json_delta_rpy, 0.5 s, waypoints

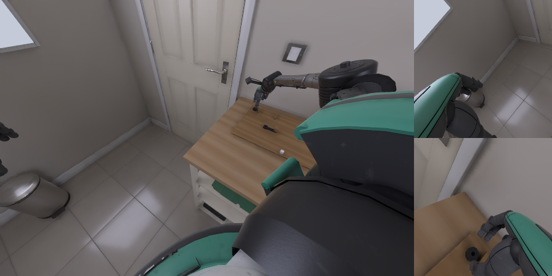R 467 -727 59, 1 0 -100, 64 -77 1, 43, tips 15 18 125, 24 76 126, 6 76 126, -10 40 66, -22 39 59. L 486 189 279, 0 0 -100, -100 0 0, 96, tips 15 12 123, 21 -106 124, 4 -106 125, -13 -107 122, -28 -104 102. Base. Head -37 46. Camera 79 -48 527, 53 -42 -74, -60 -80 2

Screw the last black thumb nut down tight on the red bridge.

{"right": {"position": {"x": -4.5, "y": 1.0, "z": -36.9}, "thumb": {"thumb_x": 0.1, "thumb_y": 0.5, "thumb_z": 0.0}, "index": {"index_x": -0.4, "index_y": -0.3, "index_z": -0.1}, "ring": {"ring_x": -0.1, "ring_y": -0.3, "ring_z": -0.5}, "little": {"little_x": 0.4, "little_y": 0.2, "little_z": 0.0}}, "left": {"position": {"x": 0.2, "y": -0.1, "z": -0.1}}, "base": {"forward": 0.1, "left": 0.0, "turn_left": 0.0}, "head": {"pan": -0.1, "tilt": -0.1}}
